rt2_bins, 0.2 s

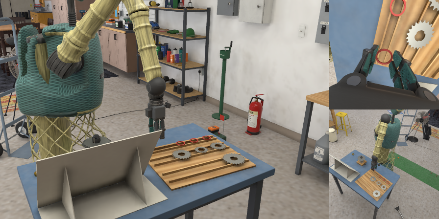R 581 -417 100, 1 0 -100, 55 -84 1, 40. Base. Camera 772 -1743 716, -11 93 -35, 99 12 1

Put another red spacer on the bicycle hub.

0 94 108 148 128 128 128 187 128 128 128
